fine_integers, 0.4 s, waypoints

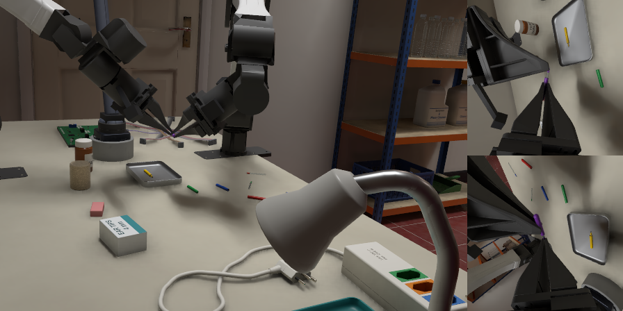R 236 38 115, -1 75 -67, -11 -66 -74, 2. L 270 41 120, -45 -62 -65, 39 52 -76, 5. Camera 1100 -347 339, -82 51 -27, 51 86 7
23624,3783,11476,-22975,1251,687,161,26967,4127,11961,-8255,-25081,11636,505

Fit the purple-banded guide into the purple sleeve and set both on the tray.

24265,3473,11677,-22944,1243,881,0,26967,4127,11961,-8255,-25081,11636,0
